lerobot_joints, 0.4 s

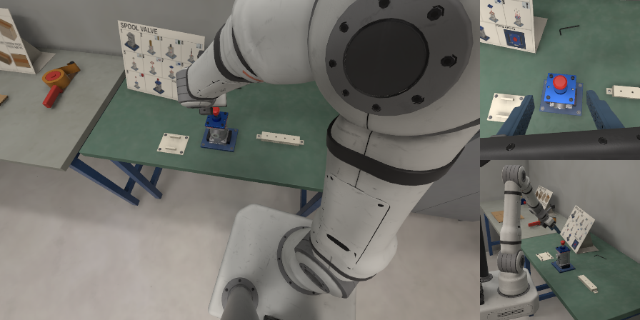R joints -59 12 123 120 -28 91, 403 385 293, 58 16 -80, 29 -96 2, 70. Torso joints 555. Camera -15 168 767, 45 13 -88, 28 -96 0
{"j1.pos": -58.5, "j2.pos": 12.4, "j3.pos": 123.2, "j4.pos": 120.3, "j5.pos": -28.5, "j6.pos": 91.2, "grip.pos": 64, "t1.pos": 555.0}

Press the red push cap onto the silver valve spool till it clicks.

{"j1.pos": -59.0, "j2.pos": 11.4, "j3.pos": 123.2, "j4.pos": 121.9, "j5.pos": -29.3, "j6.pos": 89.7, "grip.pos": 64, "t1.pos": 555.0}
